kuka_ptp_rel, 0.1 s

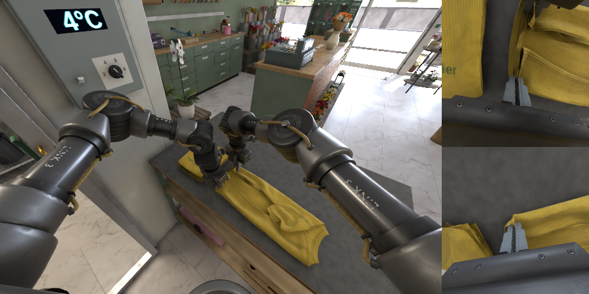R joints 91 -16 -131 40 -66 32 9, 618 -22 817, -4 -5 -100, -62 -79 7, 4. L joints 92 13 -112 98 -58 -6 -43, 514 57 817, 10 -17 -98, -61 -79 7, 5. Torso joints 697. Base. Camera 132 8 1398, 73 7 -68, 10 -100 0

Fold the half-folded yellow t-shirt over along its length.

R: PTP_REL {A1 0.78, A2 1.43, A3 1.60, A4 2.64, A5 -0.12, A6 -1.63, A7 0.48}
R: GRIP(5.4)
L: PTP_REL {A1 0.52, A2 -0.35, A3 0.23, A4 0.37, A5 -0.65, A6 0.22, A7 0.55}
L: GRIP(5.5)
